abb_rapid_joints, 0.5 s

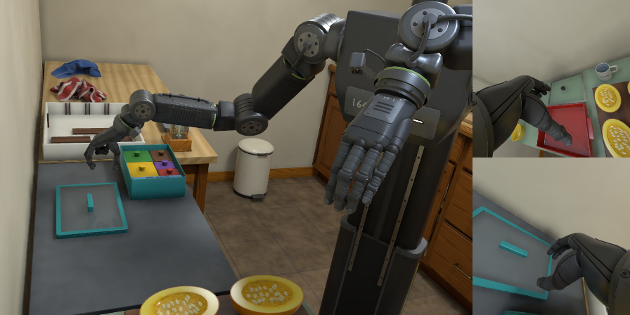R joints -13 33 42 85 26 -60 11, 335 -649 961, -1 0 -100, 68 -74 0, 46, tips 12 10 105, 20 68 105, 5 68 105, -8 34 55, -18 33 50. L joints 120 37 -112 113 74 -69 80, 529 99 1275, 0 0 -100, -100 0 0, 81, tips 13 10 103, 18 -89 104, 3 -90 105, -11 -90 102, -24 -88 86. Torso joints 915. Base. Camera 1021 268 1511, -75 -53 -40, -61 78 12
T_ROB_R: MoveAbsJ [-12.6,33.2,41.6,84.6,26.0,-60.3,11.4], vmax, fine, tool0;
T_ROB_R: g_MoveTo 45.6;
T_ROB_R: Set_thumb [12.3,9.9,104.8];
T_ROB_R: Set_index [19.8,68.1,105.4];
T_ROB_R: Set_middle [5.2,68.2,105.4];
T_ROB_R: Set_ring [-8.0,33.7,55.4];
T_ROB_R: Set_little [-17.9,32.8,50.1];
T_ROB_L: MoveAbsJ [120.3,36.8,-111.7,112.7,74.3,-68.8,79.8], vmax, fine, tool0;
T_ROB_L: g_MoveTo 80.6;
T_ROB_L: Set_thumb [12.7,10.3,103.3];
T_ROB_L: Set_index [17.7,-89.0,104.3];
T_ROB_L: Set_middle [3.3,-89.5,105.2];
T_ROB_L: Set_ring [-10.5,-90.1,102.1];
T_ROB_L: Set_little [-23.7,-87.9,85.7];
Set_torso [915.1];
Set_base [0.0,0.0,0.0];

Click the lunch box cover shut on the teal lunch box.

T_ROB_R: MoveAbsJ [-4.1,36.2,30.0,72.4,35.3,-51.9,-3.2], vmax, fine, tool0;
T_ROB_R: g_MoveTo 45.8;
T_ROB_R: Set_thumb [12.4,9.7,104.8];
T_ROB_R: Set_index [20.0,68.6,105.5];
T_ROB_R: Set_middle [5.2,68.0,105.4];
T_ROB_R: Set_ring [-8.1,33.6,55.4];
T_ROB_R: Set_little [-18.0,32.9,49.5];
T_ROB_L: MoveAbsJ [120.4,36.9,-111.7,112.8,74.3,-68.8,79.9], vmax, fine, tool0;
